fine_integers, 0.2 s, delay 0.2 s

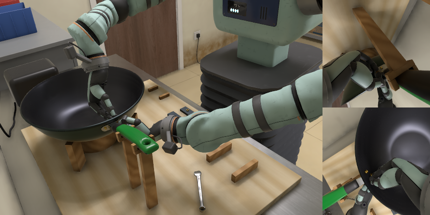R 577 -19 1017, 1 88 -47, 26 -45 -85, 0, tips 11 38 104, 18 42 105, 3 41 104. L 578 -1 1004, 50 -75 44, -8 46 88, 0, tips 15 -29 91, 16 -48 91, 6 -36 62. Base. Camera 832 484 1397, -52 -65 -56, -75 66 -7
57730,-1918,101702,-20438,-2614,-1670,0,1130,3764,10351,1786,4154,10482,315,4087,10400,57764,-112,100379,10381,4229,3550,43,1502,-2892,9109,1592,-4776,9145,552,-3614,6190,0,0,0

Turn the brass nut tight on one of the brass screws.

57715,-1739,101616,-20435,-2615,-1664,0,1405,5129,9767,1644,3242,10113,373,3796,10315,57790,-247,100384,9632,1783,5804,0,1504,-3236,8789,1570,-4319,8971,554,-3614,6090,-1,-1,1
